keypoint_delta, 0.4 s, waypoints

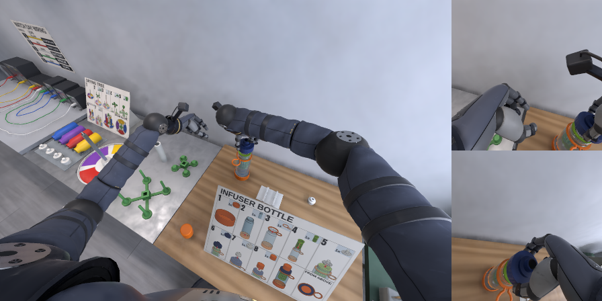R 86 518 489, 0 100 0, 85 0 53, 61, tips 15 7 124, 24 82 125, 6 83 125, -10 43 56, -22 41 51. L -84 478 522, 66 75 5, 7 1 -100, 16, tips 15 -25 125, 15 -68 126, 6 -43 74, -10 -41 66, -21 -39 60. Base. Camera 752, 0 75 66, 100 0 0

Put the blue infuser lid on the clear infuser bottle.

R501515500510501512485500496t503542490i499477496m500478494r500500500l500500500 L500500500499500504500500495t500500500i500500500m500500500r500500500l500500499 B500500500
